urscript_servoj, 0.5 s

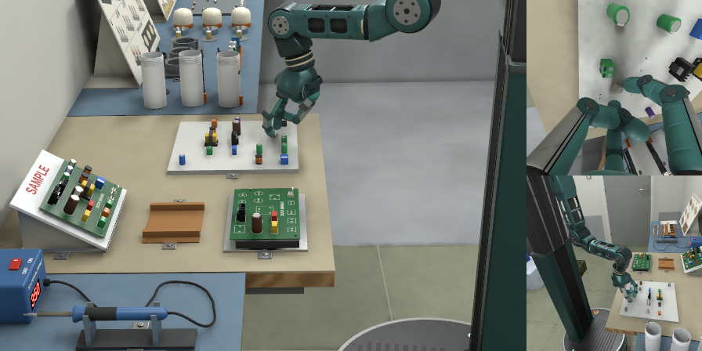R joints 14 -1 87 -1 -104 -3, 378 -76 21, 36 -8 -93, 91 -19 37, 32, tips 0 29 107, 19 11 152, -19 11 152. Torso joints 832. Base. Camera 115 1656 749, 15 -89 -43, -99 -16 -2
servoj([0.2514, -0.0181, 1.5166, -0.0141, -1.8147, -0.0437])
rq_move(200)
set_thumb([0.000, 0.029, 0.107])
set_index([0.019, 0.011, 0.152])
set_middle([-0.019, 0.011, 0.152])
set_torso([0.832])
set_base([0.000, 0.000, 0.0000])

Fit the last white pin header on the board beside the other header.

servoj([0.2520, -0.0132, 1.4765, -0.0145, -1.7791, -0.0439])
set_thumb([0.000, 0.029, 0.106])
set_middle([-0.018, 0.010, 0.153])
set_base([0.000, 0.000, 0.0003])
